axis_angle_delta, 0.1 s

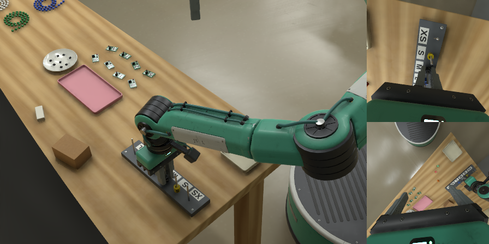R 578 27 345, 0 0 -100, 0 100 0, 110. L 687 286 34, 0 -1 -100, 79 61 -1, 14. Camera 640 1118 1104, -1 -68 -73, -99 9 -7

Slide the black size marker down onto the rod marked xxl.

right position: 0.0 0.0 0.0; rotation: 0.65 -0.76 0.03 0.1
left position: 0.0 0.0 2.6; rotation: 0.69 -0.71 0.09 0.1; gripper: 0.0
